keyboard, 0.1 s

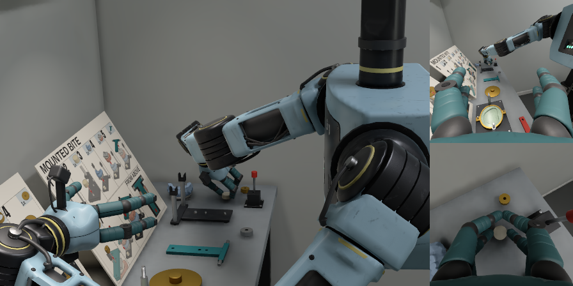R 19 646 1641, 39 79 47, 78 -1 -63, 0, tips 19 -5 130, 19 8 131, -19 17 131, -19 -22 130. L -169 380 910, 43 7 90, 90 0 -43, 112, tips 19 66 131, 19 -66 131, -19 -66 131, -19 66 131. Base. Camera 679, -1 30 95, 100 3 0

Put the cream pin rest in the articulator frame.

R> a2 r5 s4 q5
